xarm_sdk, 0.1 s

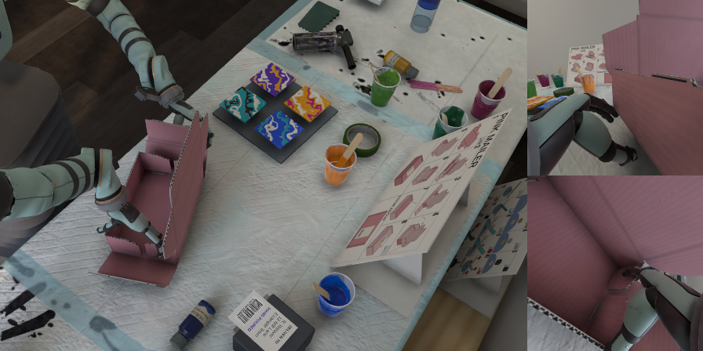R 448 -162 48, -22 -23 -95, 97 -11 -20, 81, tips -4 -23 94, 21 109 90, 2 112 90. L 487 113 49, 20 -68 -71, -98 -8 -20, 54, tips 12 -6 104, 17 -73 105, 4 -72 105. Base. Camera 818 -623 1089, -11 56 -82, 96 26 5
right.set_servo_cartesian([448.3, -162.4, 48.0, -168.0, 14.2, 86.3])
right.set_gripper_position(850)
right.move_thumb(-3.6, -23.0, 93.9)
right.move_index(20.8, 109.4, 89.7)
right.move_middle(1.5, 112.1, 90.1)
left.set_servo_cartesian([486.6, 112.5, 48.9, -164.0, -42.5, -96.5])
left.set_gripper_position(569)
left.move_thumb(12.4, -5.9, 104.5)
left.move_index(17.4, -72.5, 105.2)
left.move_middle(3.6, -72.4, 105.0)
base.move(0.0, 0.0, 0.0)

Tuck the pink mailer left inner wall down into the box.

right.set_servo_cartesian([447.9, -163.6, 42.4, -167.5, 14.5, 86.4])
right.move_thumb(0.5, -16.7, 98.4)
right.move_index(16.8, 110.4, 89.5)
right.move_middle(6.7, 110.4, 91.4)
left.set_servo_cartesian([486.2, 96.1, 64.5, -155.8, -41.1, -102.0])
left.set_gripper_position(568)
left.move_thumb(12.4, -6.0, 104.4)
left.move_index(17.7, -72.8, 105.2)
